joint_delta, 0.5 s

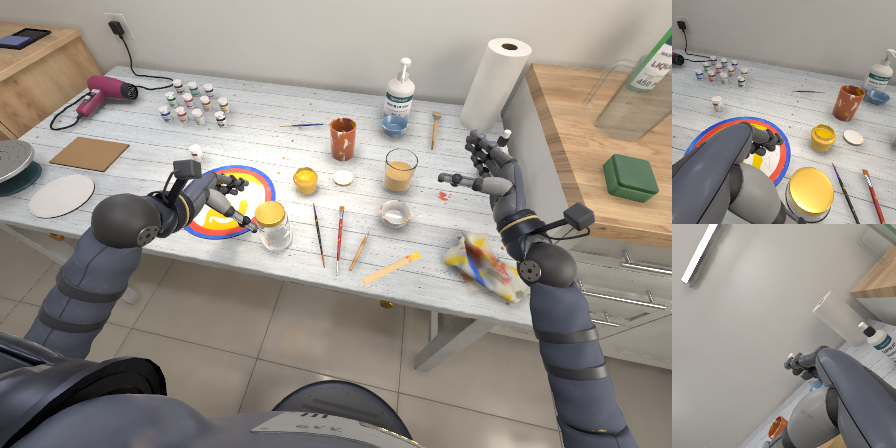R joints 5 23 -12 118 42 -18 72, 558 -119 232, 43 90 7, 89 -43 12, 96, tips 15 -12 123, 21 106 124, 4 106 125, -13 107 122, -28 104 102. L joints -12 38 12 140 34 -72 70, 444 266 137, 34 -54 -77, -85 -53 0, 96, tips 15 12 123, 21 -106 124, 4 -106 125, -13 -107 122, -28 -104 102. Torso joints 637. Camera 123 15 578, 57 12 -81, 21 -98 0

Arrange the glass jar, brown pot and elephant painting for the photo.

R500501500500500500500500 L489485463463488557462500
